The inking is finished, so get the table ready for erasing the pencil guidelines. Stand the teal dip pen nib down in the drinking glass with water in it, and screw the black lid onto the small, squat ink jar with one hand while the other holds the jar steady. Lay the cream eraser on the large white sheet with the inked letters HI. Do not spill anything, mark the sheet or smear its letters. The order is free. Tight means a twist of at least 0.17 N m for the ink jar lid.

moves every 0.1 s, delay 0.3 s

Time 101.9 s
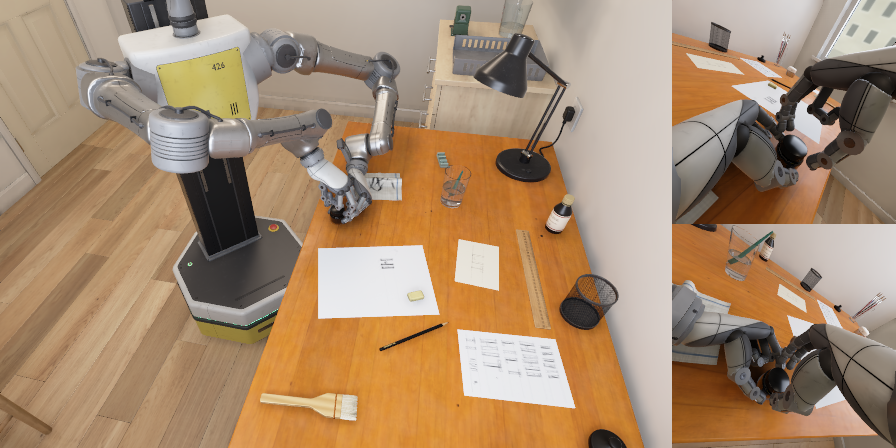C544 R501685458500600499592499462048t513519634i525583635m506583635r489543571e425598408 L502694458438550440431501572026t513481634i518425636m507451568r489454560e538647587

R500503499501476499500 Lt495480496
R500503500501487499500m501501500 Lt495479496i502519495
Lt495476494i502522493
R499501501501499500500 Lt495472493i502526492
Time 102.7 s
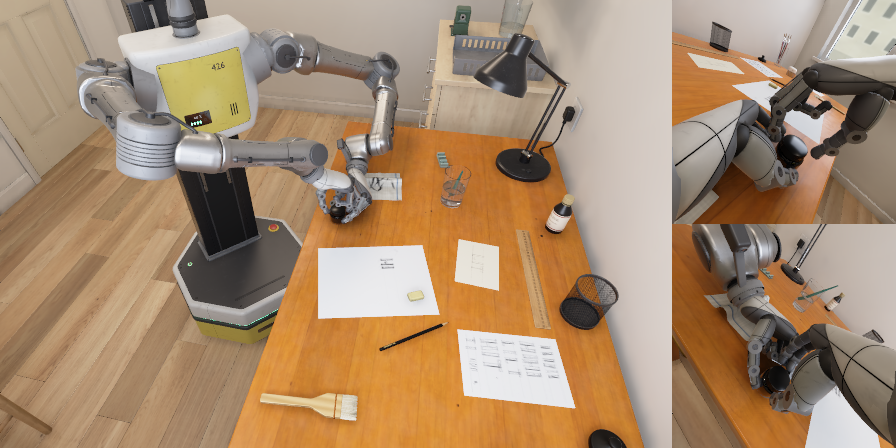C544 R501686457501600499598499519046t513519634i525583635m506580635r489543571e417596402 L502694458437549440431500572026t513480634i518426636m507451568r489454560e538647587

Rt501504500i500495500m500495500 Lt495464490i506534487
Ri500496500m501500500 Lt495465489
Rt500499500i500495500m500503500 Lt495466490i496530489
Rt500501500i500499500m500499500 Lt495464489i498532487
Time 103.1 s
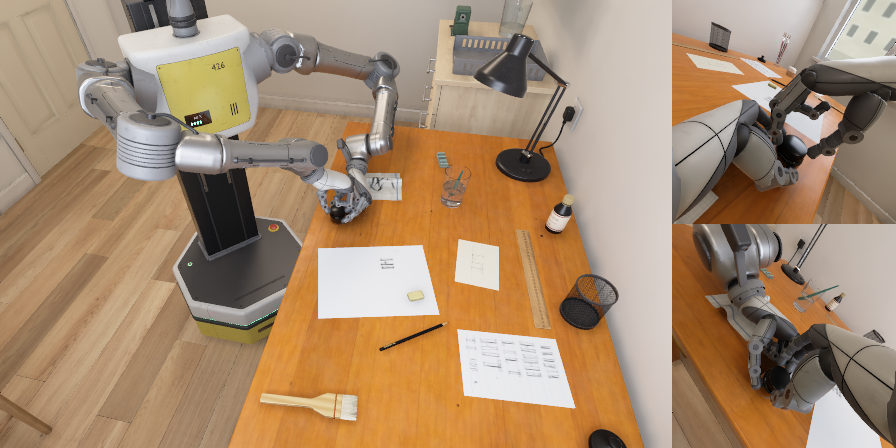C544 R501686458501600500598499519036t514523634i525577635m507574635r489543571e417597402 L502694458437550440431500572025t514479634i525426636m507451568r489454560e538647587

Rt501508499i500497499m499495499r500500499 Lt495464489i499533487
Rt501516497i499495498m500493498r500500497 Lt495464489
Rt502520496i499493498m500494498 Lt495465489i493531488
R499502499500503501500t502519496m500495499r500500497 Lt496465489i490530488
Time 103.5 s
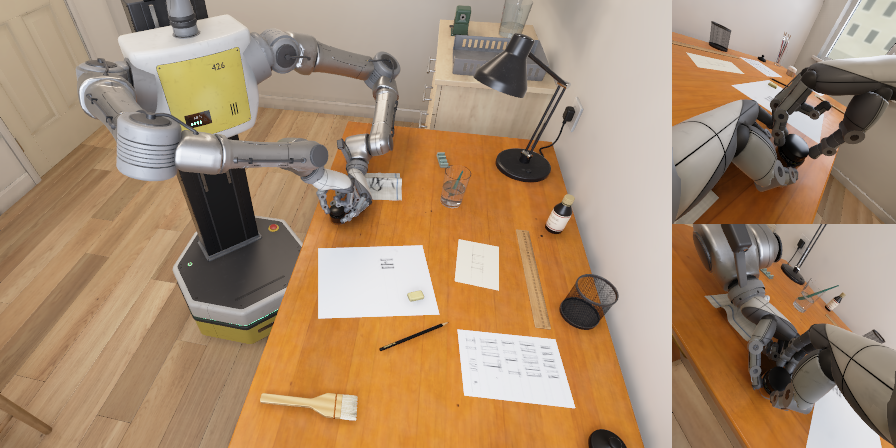C544 R501686458501600500598499519035t514522634i526574635m507572634r489543571e417597402 L502694458437550440431500572024t514479634i528426636m507451568r489454560e539646586

R499502500500508501500t501518496m500494499r500500497 Lt497465490i493531488
R498500502500520500500t501516496i499492498m499491497r500500497 Lt497464489i504534486
R498499502500534500500t501515497r500500497 Lt496464489i506535486
R499499501500541500500t501515496r500501497 Lt496463489
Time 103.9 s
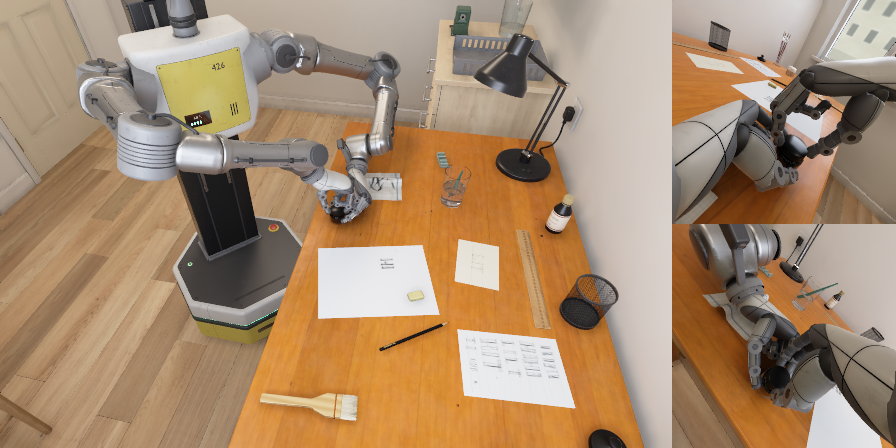C544 R501686457500600500599500514033t514525634i526575635m507574635r489543567e418597402 L502693458437550440431501573026t514480634i516426635m507451568r489454560e539646586

R500499501500542499500t501515497r500501497 Lt496463489
R500499501499542499500t501516496r500501497 Lt495464489i501533487
R499499500499542500500t501517497m500492498r500501498 Lt495464489
R499500500499542500500t501518496i499493499m500493498 Lt495463489i496531488
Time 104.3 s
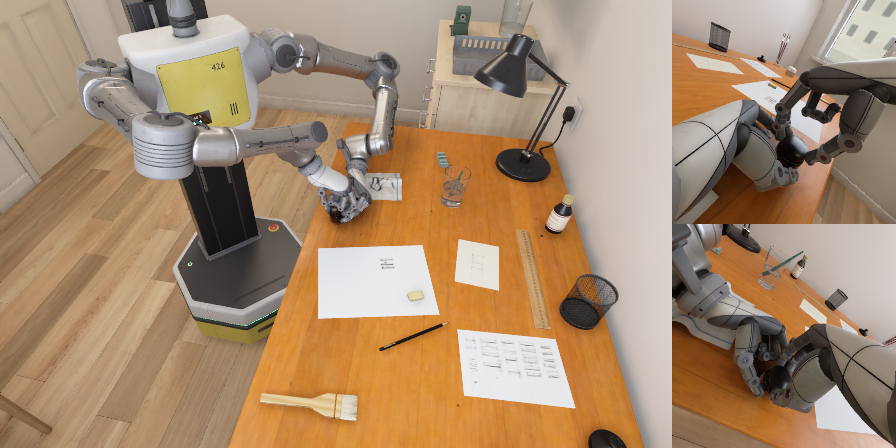C544 R501686458500600501591500459033t514524634i526574635m506573635r489544563e424600407 L502694458437550440431501572025t514480634i521426636m507451568r489454560e539646587

R499503499499543501500t502520496i499498500m500497500r500502499 Lt496465489i485525490
R500504500500543501500t502523495e523521526 Lt497464489i487527489
R499501501500541500500t501518496i499494499m500494498e520516526 Lt497467491i498532488
R498499502500528500500t501516496i499491498m500491497 Lt495475494i501527491m500500499r500499499
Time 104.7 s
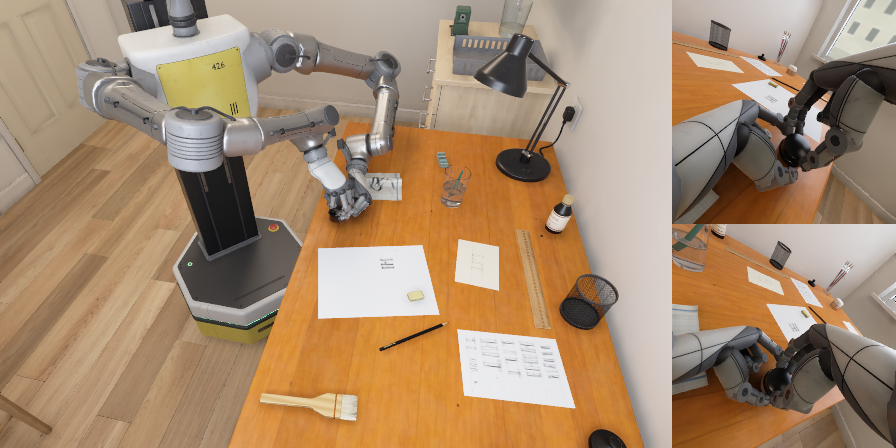C544 R501686457501600500549500413033t514523634i526573635m506572635r489546561e435604418 L502694458437550441431500573024t514479634i523425636m507451568r489454560e539646586

Rt501515496 Lt494482496i499520494
Rt500515496 Lt494483497i499518495
Rt500515496i498491498 Lt495479496i501521494
Rt500513497i498492498m500492497 Lt495474494i501526492m500500501r500501501
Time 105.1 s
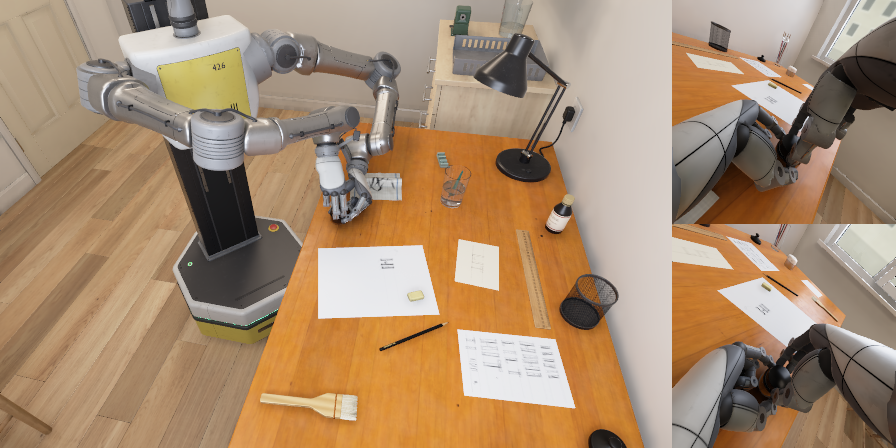C544 R501686458501600500511500401033t514525634i526575635m506574635r489547560e440609425 L502693458437550440431500573025t514480634i519425636m507451567r489453560e539646586

Rt500506499i499497499m500497499 Lt496470492i502529490
Rt500500501i501500500m500501500 Lt496467491i503532488
R499499500t500499500i500501500 Lt497464489i505535486
Ri500501500m500501500 Lt496464489i504535486
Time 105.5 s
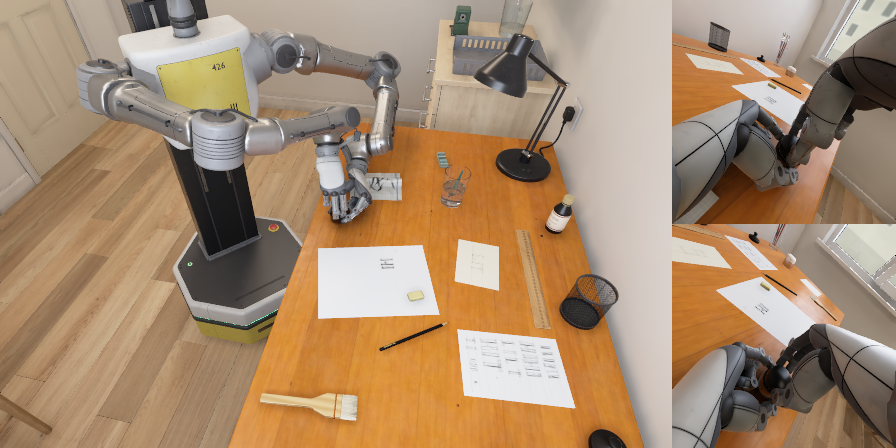C544 R501686458501600500511500401034t514525634i526575635m507574635r489547560e440609425 L502693458437550440431501573026t514480634i517425636m507451568r489453560e539646586

Rt500500499i500501500 Lt496464489i505535486
Rt500498500i500502500m500502500 Lt495464489
Rt499494500i500506500m500507500r500499502 Lt494470492i503530490m500500499
Rm500509499r500498505 Lt493479495i502522494r500499499
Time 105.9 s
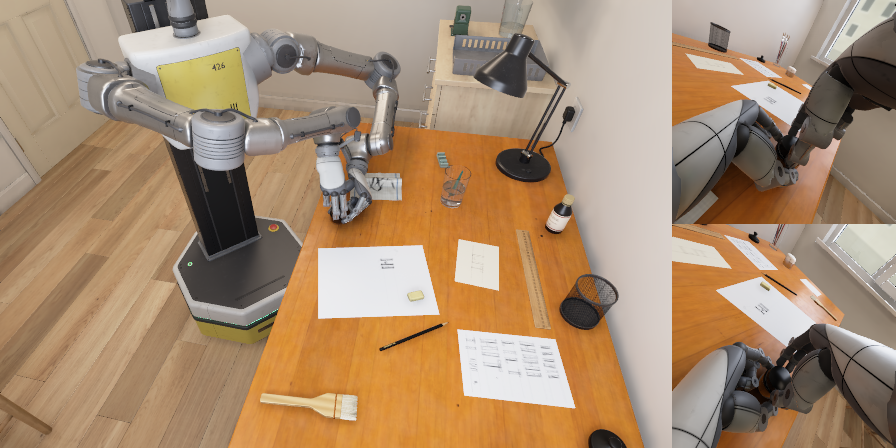C544 R501686458501600500511500401037t514523634i526577635m507576636r489547560e441609425 L502694458437550440431501573025t514480634i518425636m507451568r489454560e539647586

Rt500497500i499504500m500506499r500499506 Lt494482496i501518495
Rm500502500r500499506 Lt495481496i500517495
Rr500499505 Lt494481496i501518495
Rr500498504 Lt495480496
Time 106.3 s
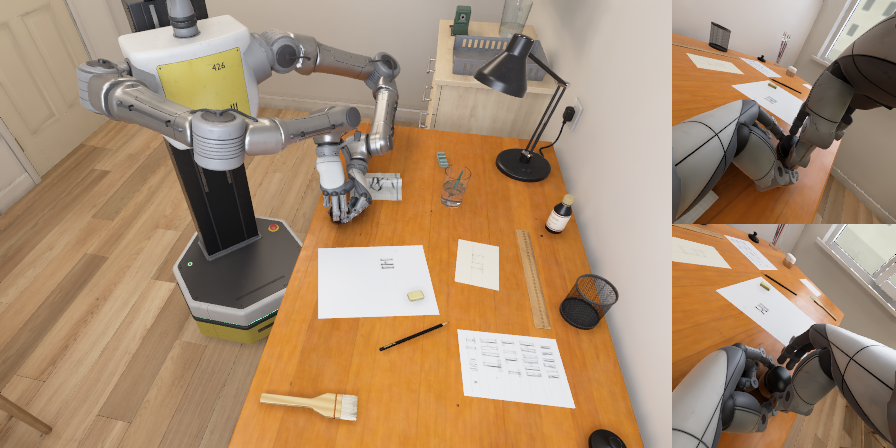C544 R501686458501600500511500401048t513519634i526582635m507584635r489545565e441609425 L502694458437550440431501572026t513480634i518425636m507451567r489453560e538647587

R499496500499494500500r500499503 Lt495480496
R499493500499486500500 Lt495480496m500500501r500501501
R499494500500475500500 Lt495480496
R499497500500466500500 Lt495480496
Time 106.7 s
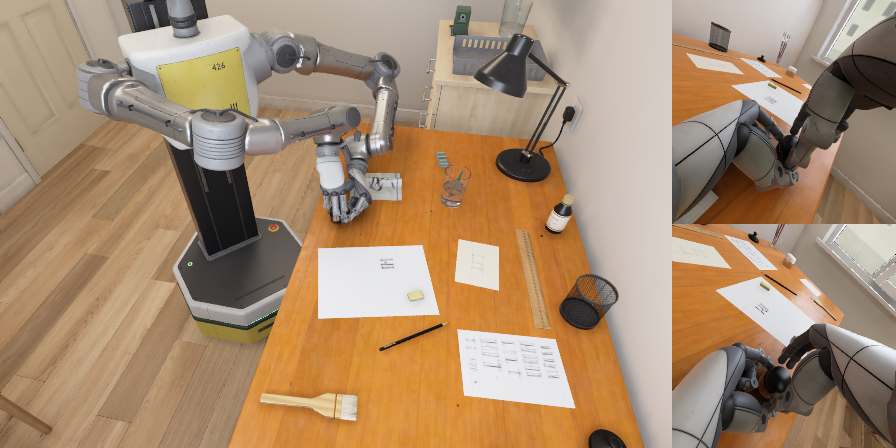C544 R501686458500600500514499401049t513518634i526583635m507584635r489543570e440608425 L502694458437550440431501572026t513481634i517425636m507451567r489453559e538647587

R498498500500461500500 Lt495480496
R498499500500460500500 Lt495480496
R499499500500460500500 Lt495480496
R499499500501459500500 Lt495480496
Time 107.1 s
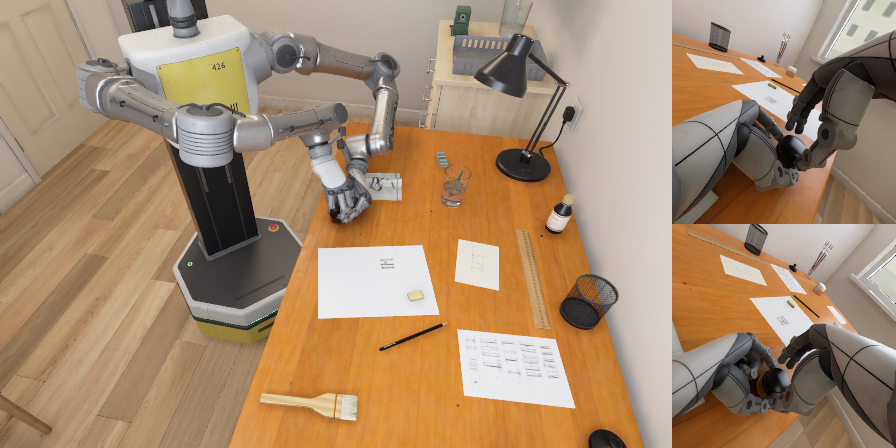C544 R501685458500600499558499419049t513518634i526583635m507584635r489544571e434601417 L502694458437550440431501572026t513481634i517425636m507451568r489454560e538647587

R498498500501459500500 Lt495480496
R498498500501461499500 Lt495480496
R499499500501474499500 Lt495480496
Lt495480496
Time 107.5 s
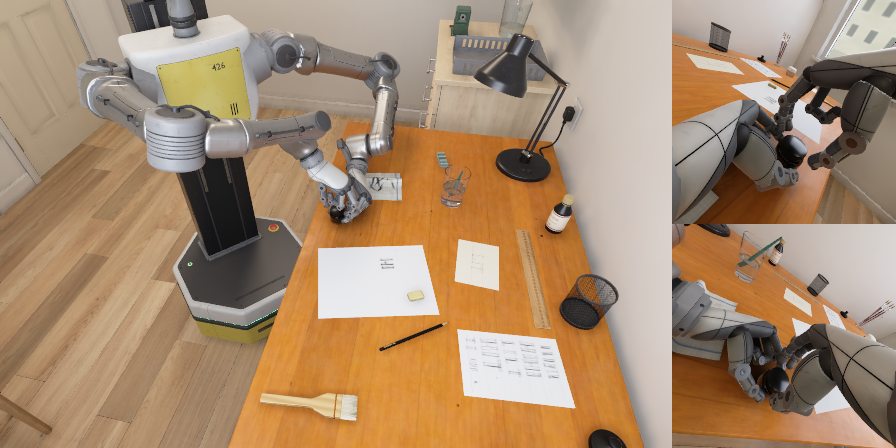C544 R501685458499600499595500468049t513518634i525583635m507584635r489544571e424597407 L502694458438550440431501572026t513481634i517425636m507451568r489454560e538647587

Lt495480496
R499499499500500500500 Lt495480496
R499499499 Lt495480496
Lt495480496
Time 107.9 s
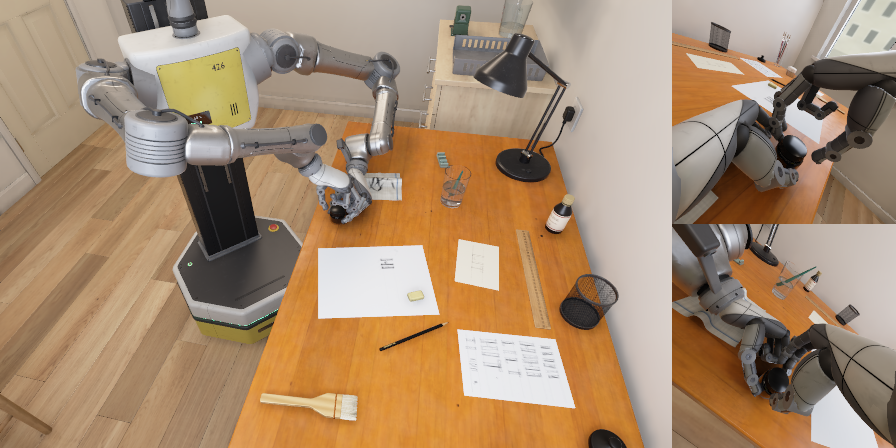C544 R501685458500600500600500490049t513518634i525583635m507584635r489544571e420597404 L502694458438550440431501572026t513481634i517425636m507451568r489454560e538647587

Lt495480496
Lt495480496
Lt495480496
R498500501 Lt495480496
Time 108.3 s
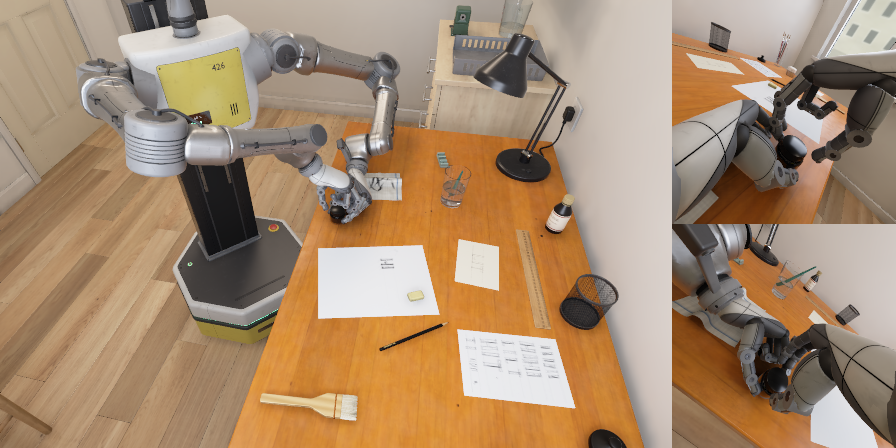C544 R501685458500600499600500491049t513518634i525583635m507584635r489544571e420596404 L502694458438550440431501572026t513481634i517425636m507451568r489454560e539647587

Lt495480496
Lt495480496
Lt495480496
Lt495480496
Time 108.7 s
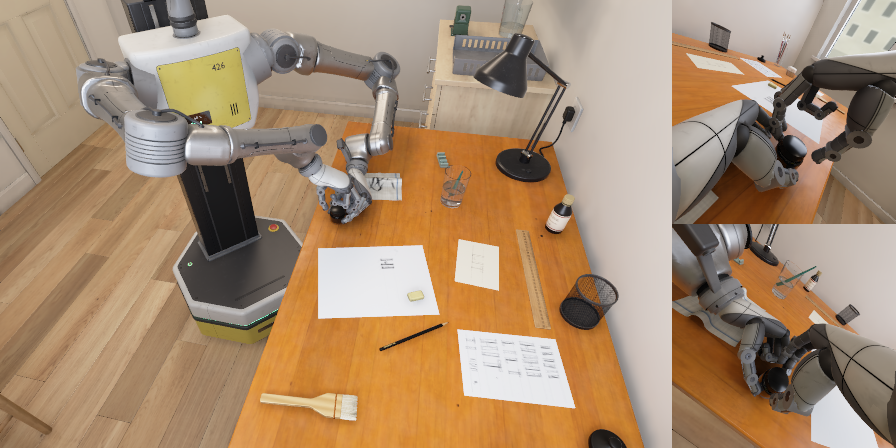C544 R501685458500600499600500490049t513518634i525583635m507584635r489544571e420597404 L502694458438550440431501572026t513481634i517425636m507451568r489454560e538647587

R499500501500497500500 Lt495480496
R499503502500490500500 Lt495480496
R498505501500487500500 Lt495480496
R498503501501492500500 Lt495479496i502519495
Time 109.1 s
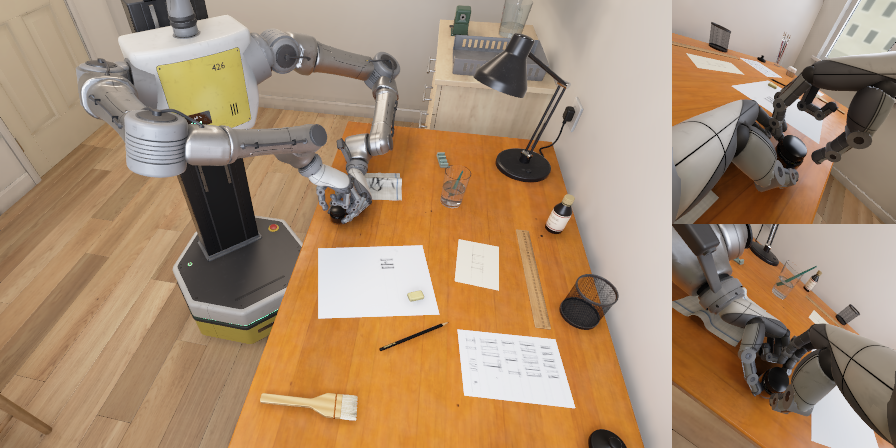C544 R501685458500600499600500492049t513518634i525583635m507584635r489544571e420597404 L502694458438550440431501572026t513481634i517425636m507451568r489454560e538647587

R498502502501497500500 Lt495475494i503522493
Lt495472493i503526492
Rt500502500i500498500m501498500 Lt496469492i504529490
Rt501505500i500495500m501496500 Lt496466490i504532488
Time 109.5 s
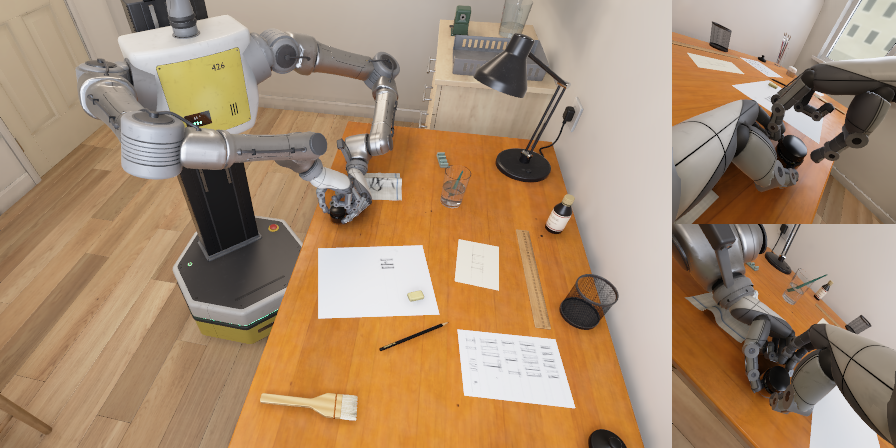C544 R501686458501600500600499504048t513518634i525583635m506583635r489544571e418597403 L502694458437549440431500572026t513481634i517425636m507451568r489454560e538647587

Rm501496500 Lt496462489i504534487
Ri500496500m501496500 Lt496463489
Rt501503500i500496500m501496500 Lt495463489
Rt500499500i500496500m501497501 Lt495464489i497531488
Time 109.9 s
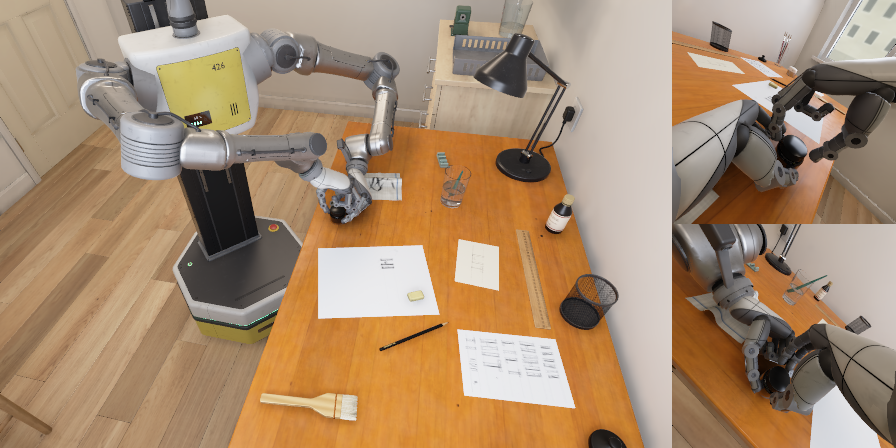C544 R501686458501600500600499504041t514522634i525579635m506579635r489544571e418597403 L502694458437549440431500572026t514480634i519426636m507451568r489454560e538647587

Ri500496500m501497501 Lt495464489
Ri500499500m500502501 Lt496463489
Rt501508499i500497499m500497499r500500499 Lt495466490
Rt501518496i499492498m500492497r500500497 Lt495463489i506534486
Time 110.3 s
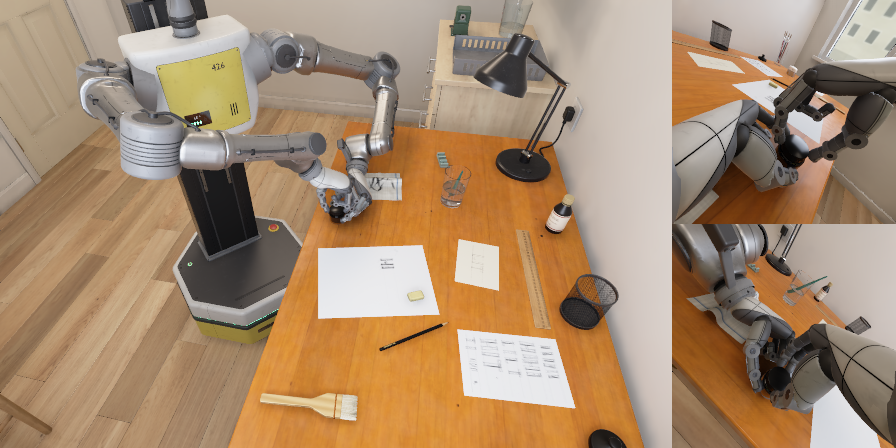C544 R501686458501600500600499504037t514522634i526575635m507576636r489544571e418597403 L502693458437549440431500572026t513481634i516426635m507451568r489454560e539647586

Rt502526494i498488497m500488496 Lt495463489
Rt502524494r500500497 Lt495463489
R499500501500502500500t502524494i498487497m499488496r500500497 Lt494463489i503533487
R499501500500505500500t502524494r500500497 Lt494463489i502532487
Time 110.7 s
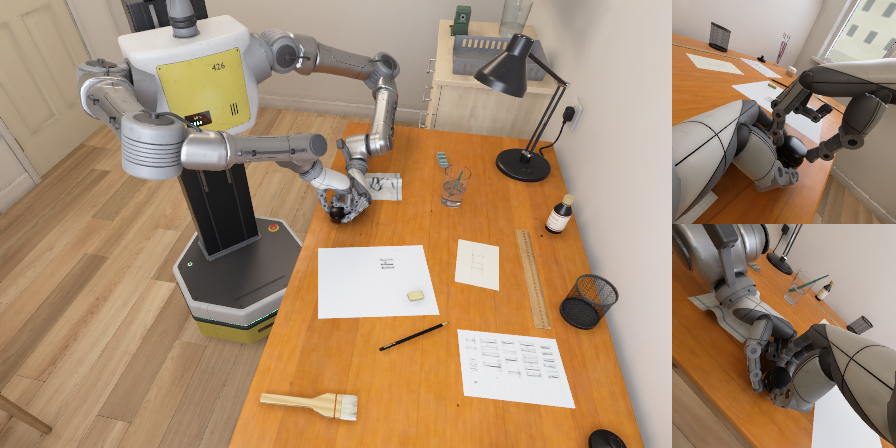C544 R501686458500600500600500505033t514525633i526574635m507575635r489544569e418597403 L502694458437550440431501572026t513481634i519426636m507451568r489454560e538647587

R499501500500513500500t502524494r500500497 Lt494463489i503533487
R499500501500530500500t502524493r500501497 Lt493463488i506534486
R499500501500543500500t501524493r500501497 Lt493463488
R499500501500547500500t501524493m500488496r500501497 Lt491469491i501527490m500500499
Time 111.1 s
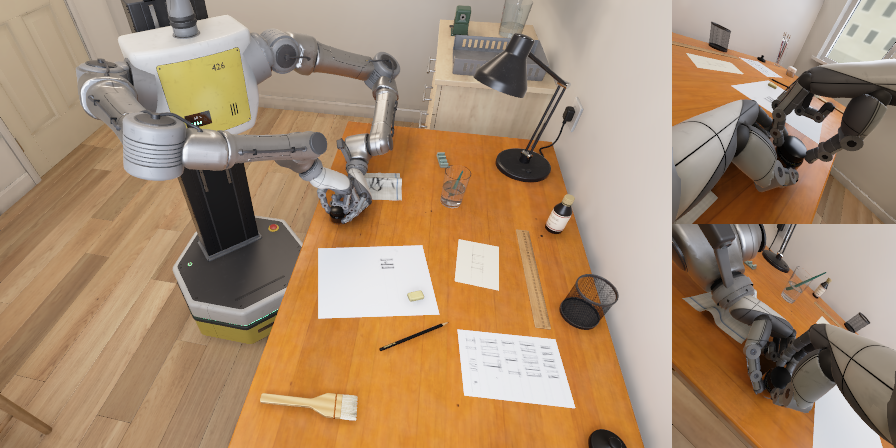C544 R501687458500600500600500495033t514526634i525574635m506575635r489544565e420598403 L502693458437550440431501572026t513481634i516427635m507451568r489454560e539647586

R499501500499540500500t501524493 Lt493476495i500520494r500499499
R499501500499522500500t501524493i498489497r500501498 Lt493473493i500524492
R498500500499508500500t501524493 Lt494469492i501527490
Rt501524493m500486495r500502499 Lt495466490i502531488
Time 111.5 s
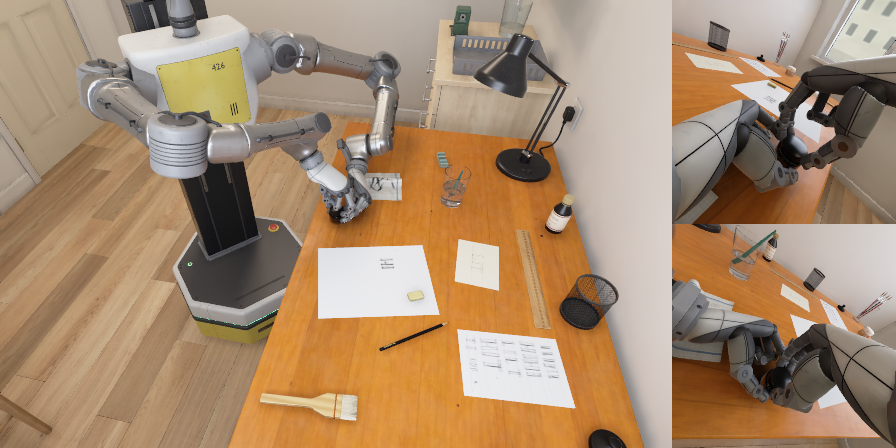C544 R501687458500600501578500438032t514525634i526572635m507575635r489545562e429602411 L502694458437550441432500573026t513481634i520426636m507451567r489453560e539646586

Rt501523493 Lt495463489i503534486m500500501
R498500500500503500500t501523493 Lt495463489r500501501
R499500500500509500500t501524493 Lt495463489
R499501499500511500500t501524494 Lt494464490i498532487
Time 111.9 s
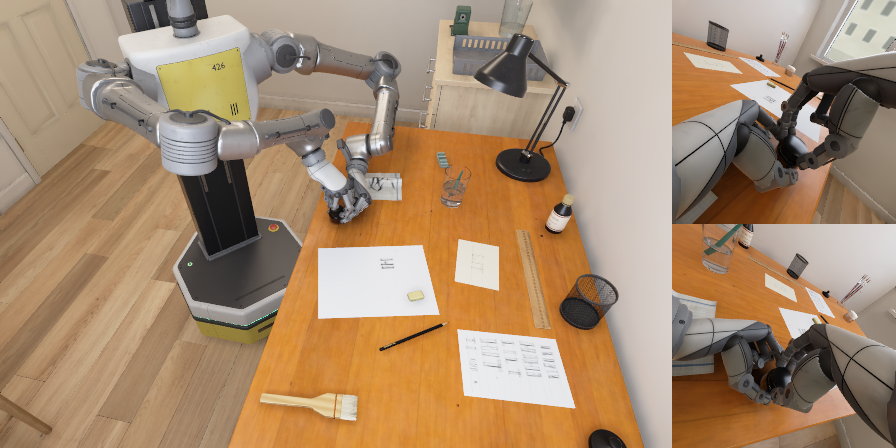C544 R501687458501600500574500433032t515526634i526572635m507576635r489547560e430602413 L502694458437550441432501573025t514480633i520426636m507451567r489453559e539646586

R498501499500507500500t501525493m499487496 Lt494465490
Rt501524493i498492498 Lt495464490i501533487
Rt501523493m498485495 Lt494464489i506535486
Rt501523494 Lt494464489
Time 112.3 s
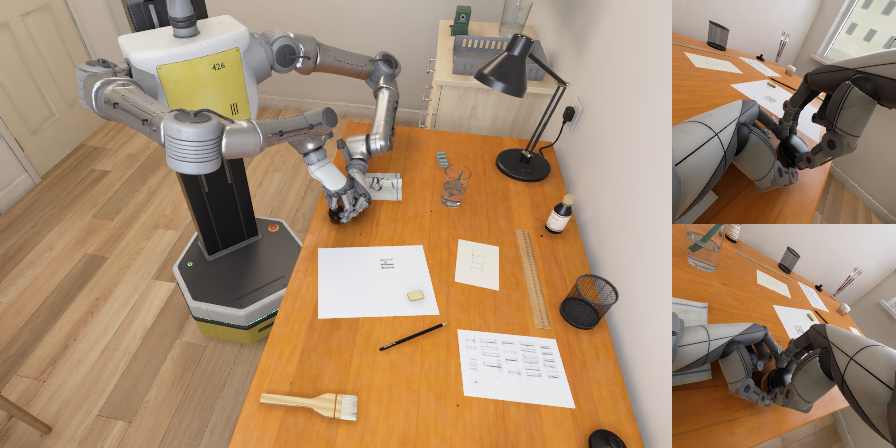C544 R501687458501600500567499426031t515526634i526571635m508576635r489547560e432603414 L502693458437550441432501573026t513481634i515426636m507451568r489454560e539646586

R498500500t500514497i499495499m499491497 Lt493464489
Rt500502500i500499500m501499500 Lt493463489i501533487
Rt500500499i500501500m501501500 Lt493464489
Rt500500499 Lt493464489i499532487
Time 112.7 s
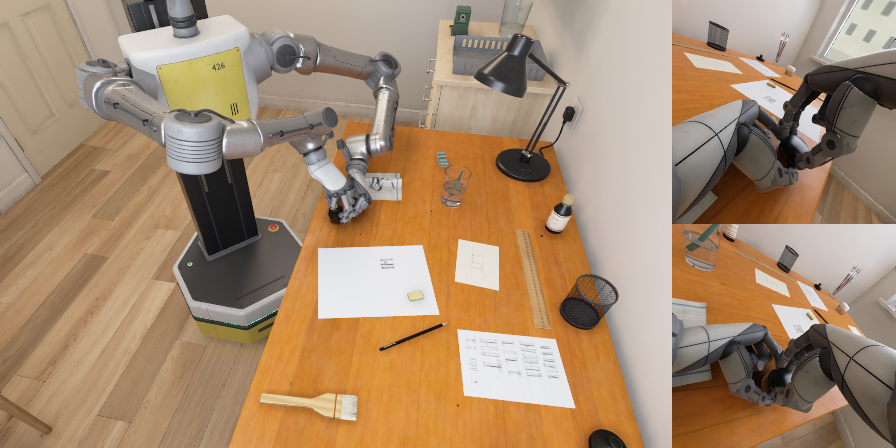C544 R501687458501600500567499426031t514526634i526571635m506576635r489547560e432603415 L502694458437550441432500573025t514480634i522426636m507451568r489454560e539646586

Ri500502500m500501500 Lt493463489
Rt500499500m500501500 Lt493464489i501533487
Rt499496500i500504500m500503500 Lt493463489i506535486
Rt499493501i499511500m500507500r500498504 Lt492463489
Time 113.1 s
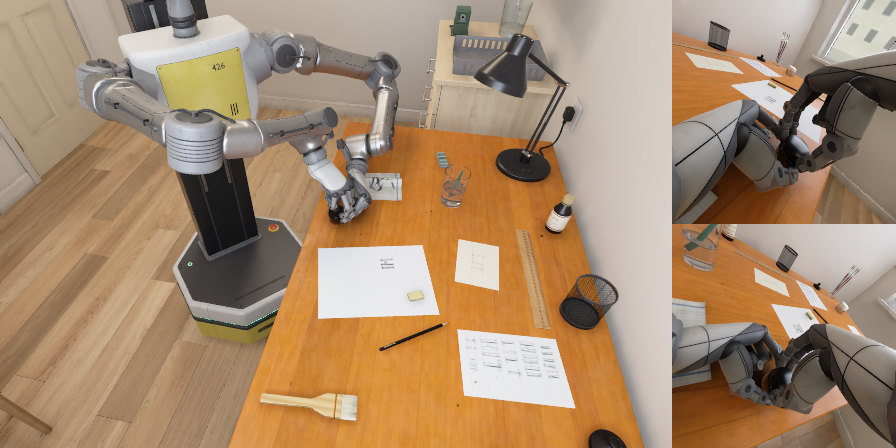C544 R501687458501600500567499425035t514524633i526573635m508579636r489547560e432603415 L502693458437550440431501573026t513481634i516426636m507451568r489454560e539647586

Rt499492501i499515500m499510500r500499505 Lt492463489
Ri499512500m499506499r500499506 Lt491469492i502528490m500500499r500500499
Ri499511501m499502500r500499506 Lt492469491i500527490
Ri500511501m500499500r500499505 Lt493466490i501530488
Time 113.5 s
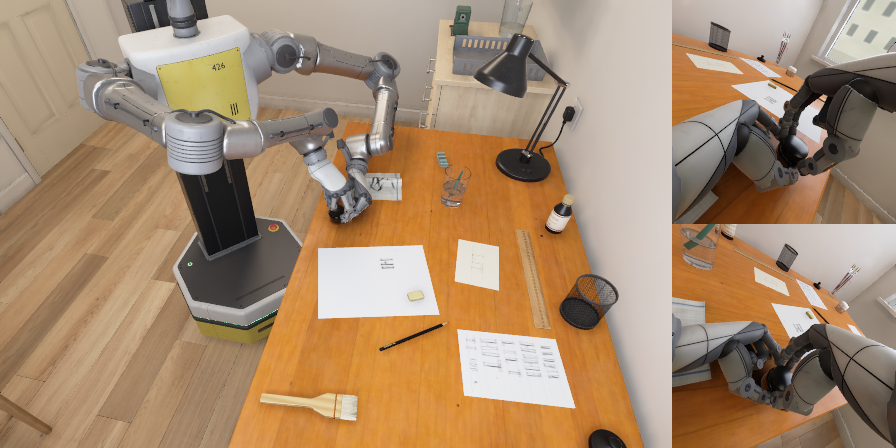C544 R500687458501600500567500425048t513518634i526580635m507585636r489545563e432603415 L502694458437550440431501572025t514480634i520426636m507451568r489454560e539647586

Ri500510500r500498504 Lt494463489i503534486
Ri500509500 Lt493464489i505536486
Ri501509500 Lt493464489m500500501r500500501
Ri501509500r500500501 Lt492464489
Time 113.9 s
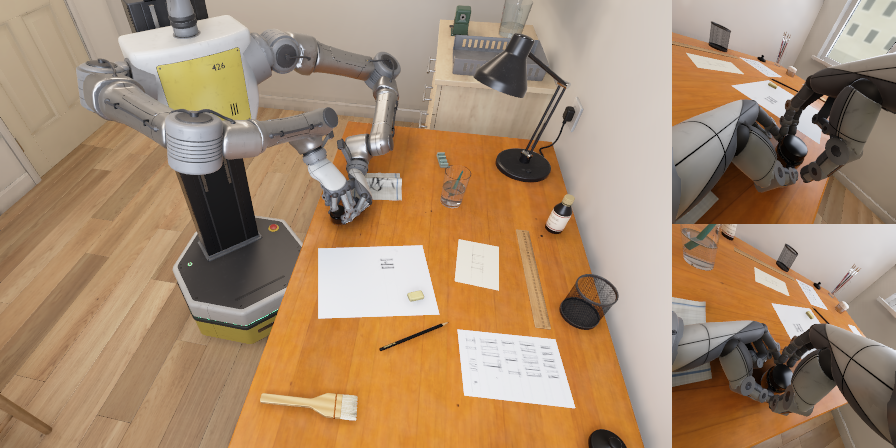C544 R500687459501600500567500425055t513515634i525585635m507587635r489544570e432603415 L503694458437550440431500572025t514480634i517425636m507451567r489454560e539647586

R500499499499501500500 Lt492464489i506536485
Lt491464489
Lt491464489
R500499498500501500500t501503500i501501501m500497500 Lt490464489
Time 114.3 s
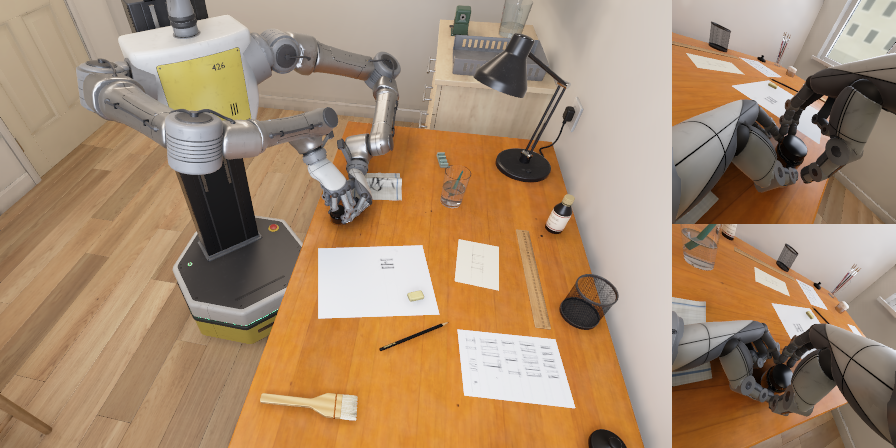C544 R500687459500600500566500425055t513515634i525586635m507587635r489543571e433603415 L503694458437550440431500572025t514480634i516426636m507451568r489454560e539646586

R500498497500503500500i500500501m500498500 Lt490464489
R500498497500504500500t501511499i500496500m500495499r500500498 Lt490464489
R500499499500503500500t500501500i500499500m500498500r499500500 Lt490464489
R499499500r500500501 Lt490464489
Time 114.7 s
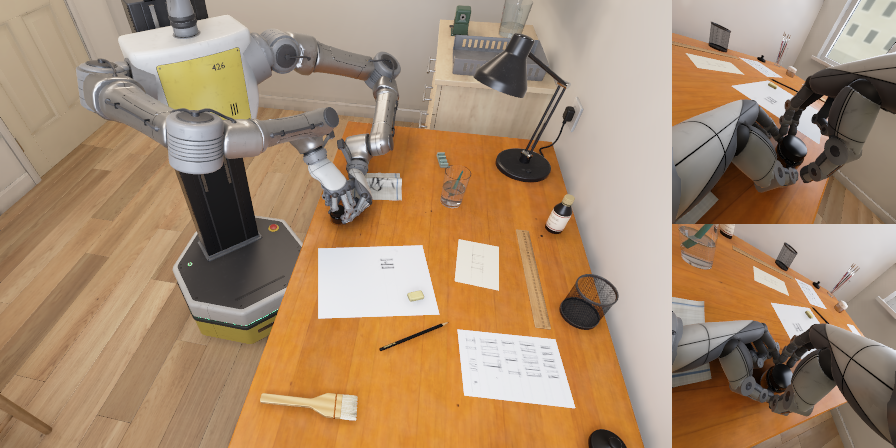C544 R500687458500600500565500424051t513517634i526584635m507585635r489543571e433603415 L502694458437550440431501572025t514480634i516426635m507451568r489454560e539647586

Ri500502500r500500501 Lt491470492i505530490m500500499r500500499
Rt500503500i500498500m500498500 Lt493478495i504521494r500499499
Rt501505500i500496500m500495500 Lt495481497i504517496
Rt501505500m500495500 Lt495481496
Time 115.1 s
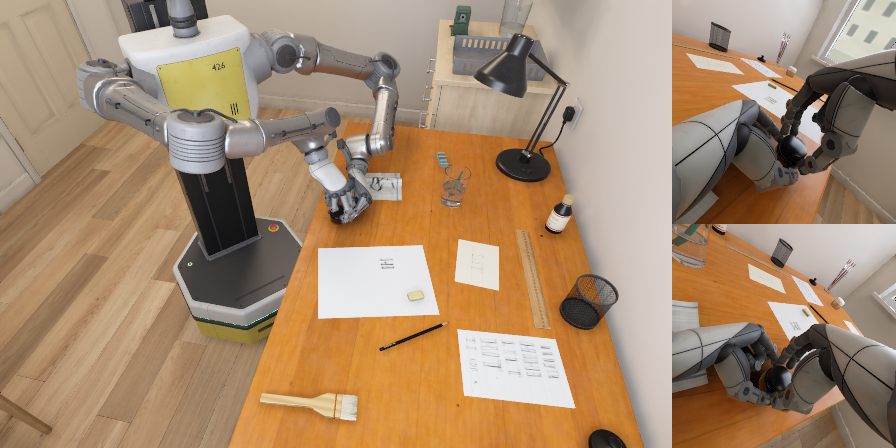C544 R501687458500600500563500422048t513519634i526582635m507583635r489543572e433603415 L502694458437550440431501572026t514480634i516426635m507451568r489454560e539647586

Rt501505500i500496500m500495500 Lt495480496
Rt501504500i500496500m500495500 Lt495480496
Rt500499500i500496500m500495500 Lt495481496r500501501
Ri500496500m500499500 Lt495481496m500500501
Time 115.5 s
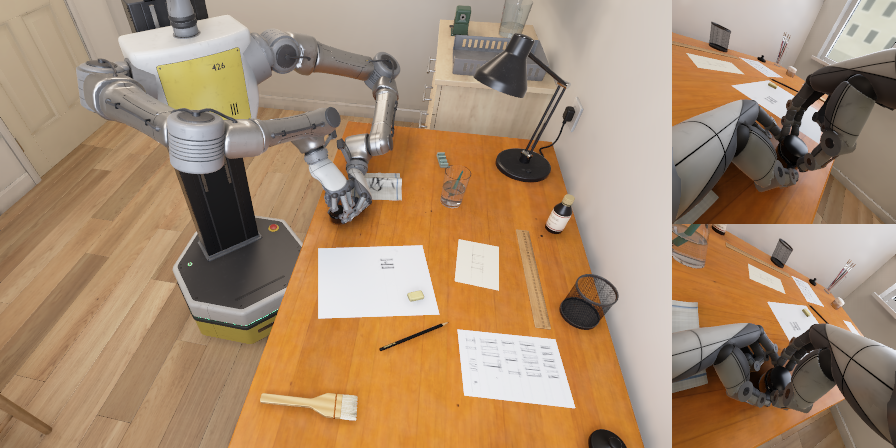C544 R501687458500600500563500422038t514523634i526578635m507578635r489543571e433603415 L502694458437550440431501572026t513481634i518425636m507451567r489453559e538647587

Rt501509498i500498499m500497498r500500499 Lt495481496
Rt502521495i499494498m500493497r500500497 Lt495480496
Rt503529492i499490497m500488496 Lt495481496
R499499500500502499500t502526492i498489497r500500497 Lt495481496
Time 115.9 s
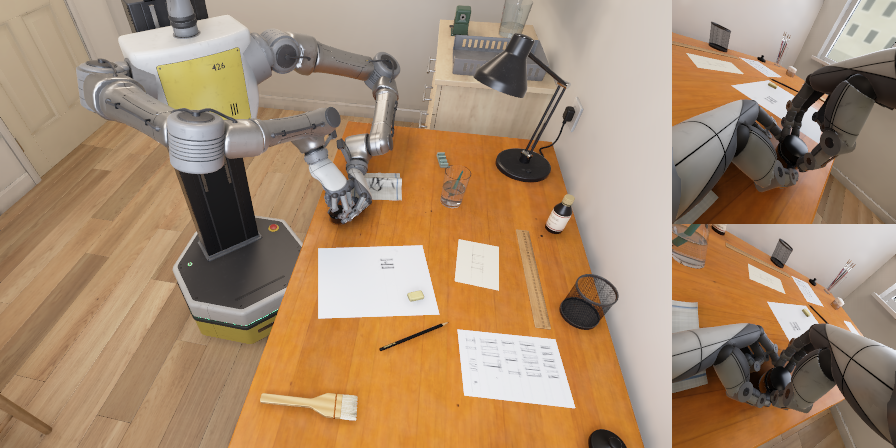C544 R501687458500600500563500422036t514523634i526575635m507576635r489543571e433603415 L502694458437550440431501572026t513481634i518425636m507451568r489454560e538647587

R499499500500505499500t502525493i498488497r500500497 Lt495481496i501518495
R499500500500510500500t502524493m499487496r500500497 Lt495481496
R499500500500519500500t502524493r500500497 Lt495481496
R499499500500521500500t502525493r500501497 Lt495480496i502519495
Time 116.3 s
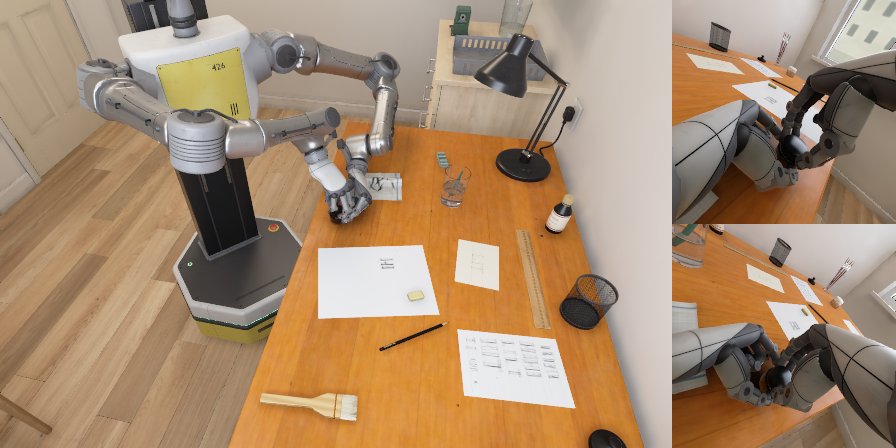C544 R501687458501600500560500420033t515527634i526575635m507576635r489544567e433604416 L502694458438550440431501572026t514480634i518425636m507451568r489454560e539647586

R499499500499512500500t502525493r500501497 Lt495476495i502523493
Rt502525493i498489498r500501497 Lt495473494i502527491
R498500500500502500500t502525493r500501497 Lt496470492i502530489
Rt502525493 Lt496468491i503533487
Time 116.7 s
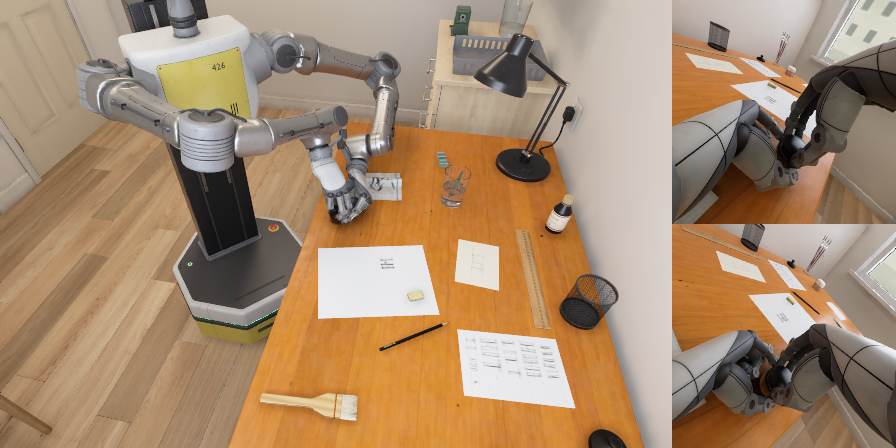C544 R501687458500600500540500408033t515526634i526574635m507575635r489544564e437606420 L502694458437550441432501573026t514480634i519424636m507451568r489454560e539646586

Rt501516497i499494499m500493498 Lt496465490i503536486
Rt500503500i500499500m500499500r500500501 Lt496467491i499533487
Rt500501500i500502500m500501501r500499502 Lt496467491i494531488
Rt500500499m500501500 Lt496465490i499534486
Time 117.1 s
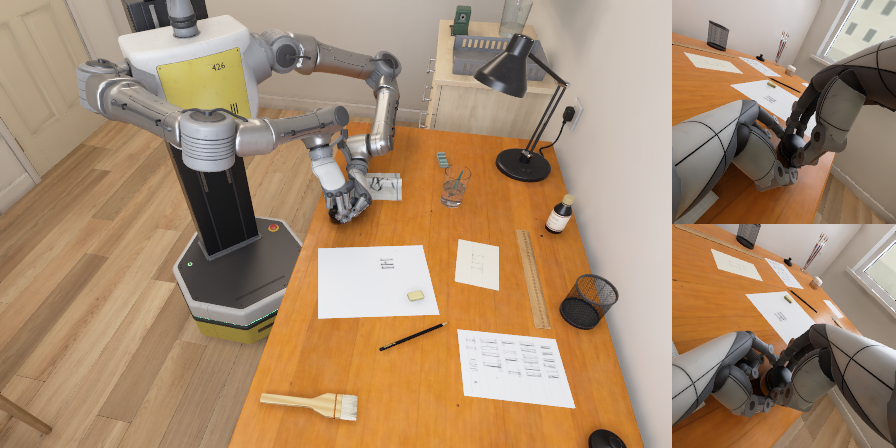C544 R500686458501600499539499408033t514525634i526573635m506574634r489545561e437606420 L502694458437550441432500573024t514478633i527425637m507451568r489454560e539646586

Rt500501499i500503500m500502500 Lt497465490i495533487
Rt500500499m500502500 Lt496468491i496531488
Rt500499500i501508501m500504500 Lt497465489i491531487
Rt499494500i500512501m500507500r500500503 Lt498465490i495533487
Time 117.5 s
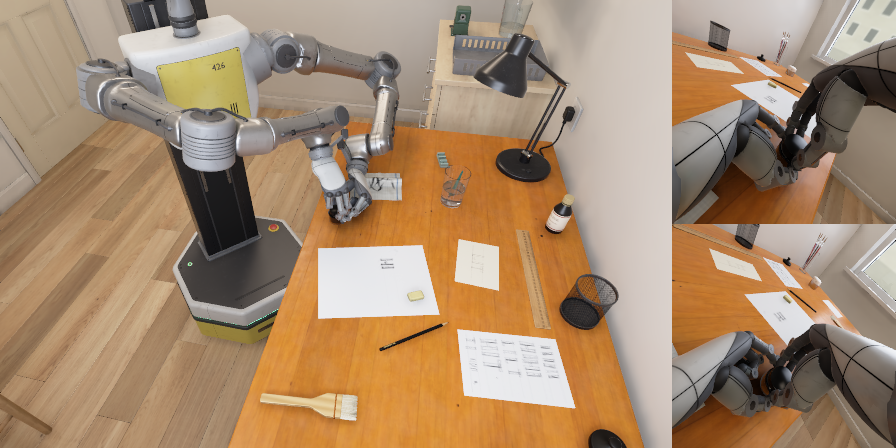C544 R500686458501600499539499408037t514521634i525573634m507576635r489544563e437606420 L502694458437550440431500573023t514479634i530426636m507451568r489454560e539646586

R499499501t499492500i499513500m500509500r500499506 Lt497470492i504530489m500500499
Rt499491500i499507500m500506500r500499506 Lt496471492
Rt499492500i500502500r500499505 Lt496467491i505533488
Rt499492500r500500503 Lt495470492i501528490
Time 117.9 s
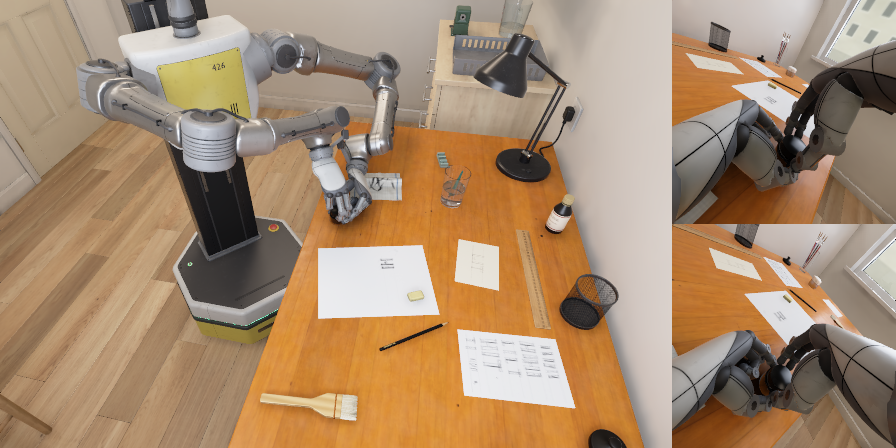C544 R501687458500600500538499408048t514520634i526585635m507583635r489544565e437606420 L502693458437550440431501572025t514480634i516425636m507451568r489454560e539647586

Ri500499500 Lt496466490i503531488
Rt499493500i500499500 Lt496462488i506534486
Rt499493500r500500501 Lt496463489m500500501
R499499501 Lt495463489
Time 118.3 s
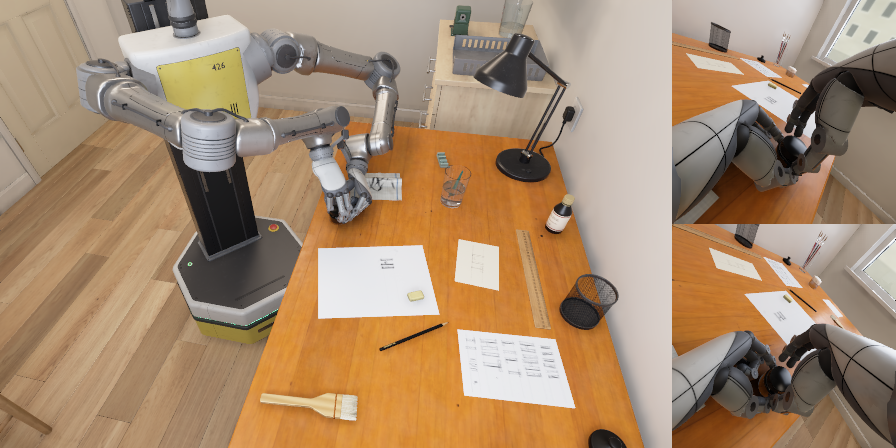C544 R501687458500600500539500408054t513517634i526587635m507586635r489543570e437606420 L502693458437550440431501572026t513481634i516426635m507451567r489454560e539647587

Lt495463489i502533487
R499496500i500502500m500502500 Lt496477495i499520494
R499488500t500502500 Lt499496499i500504499m500500499
R498478500t500503500m500502500 Lt500501500i502500500
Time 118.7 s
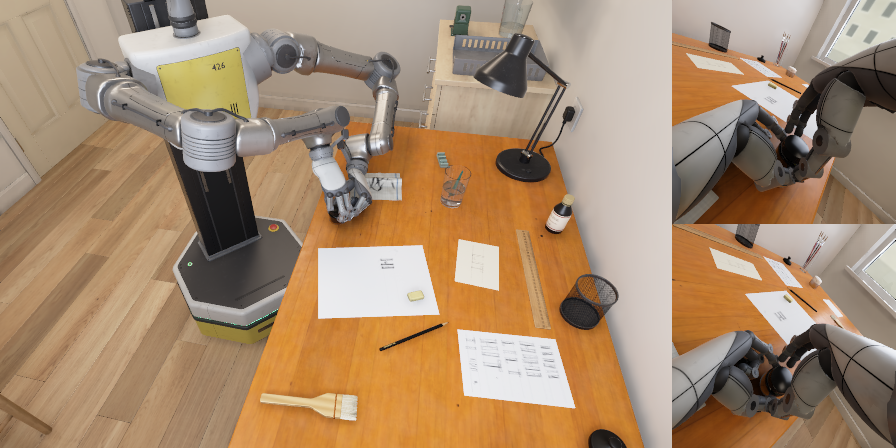C544 R501687458500600500539500408060t512510634i526587635m507586635r489543571e437606420 L502694458437550440431501572025t513480634i520426636m507451568r489454560e539647586

R497469499 Li501500500
R495463496 Li501500500
R492458494e490478491 Lt500501500i501500500
R490456492 Lt500503500i502496500
